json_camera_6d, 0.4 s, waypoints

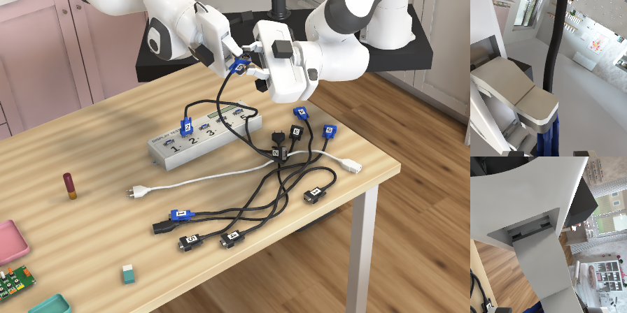R 6 -208 1414, 68 64 -35, -7 -42 -90, 54. L 30 -208 1406, -93 3 -36, 20 88 -43, 36. Camera 1852, -6 -78 -63
{"right": {"position": [0.006, -0.208, 1.414], "rotation": [0.726, -0.644, 0.243, -0.073, -0.424, -0.903], "gripper": 0.054}, "left": {"position": [0.030, -0.208, 1.406], "rotation": [-0.299, 0.475, 0.827, 0.198, 0.879, -0.433], "gripper": 0.036}}

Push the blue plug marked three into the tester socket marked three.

{"right": {"position": [0.006, -0.208, 1.414], "rotation": [0.726, -0.643, 0.243, -0.073, -0.424, -0.903], "gripper": 0.044}, "left": {"position": [0.028, -0.209, 1.406], "rotation": [-0.301, 0.475, 0.827, 0.199, 0.879, -0.433], "gripper": 0.000}}
